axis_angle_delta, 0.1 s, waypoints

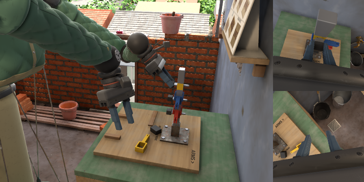R 675 -94 242, 35 -13 -93, -34 -94 0, 42. L 734 217 272, 68 10 -73, 15 -99 0, 23. Camera 970 -678 652, -36 83 -42, 92 40 1

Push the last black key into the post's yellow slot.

right position: 0.0 0.0 0.0; rotation: 0.30 0.00 -0.95 0.2
left position: 0.2 0.0 -0.1; rotation: -0.01 -0.68 0.74 0.6; gripper: 0.0
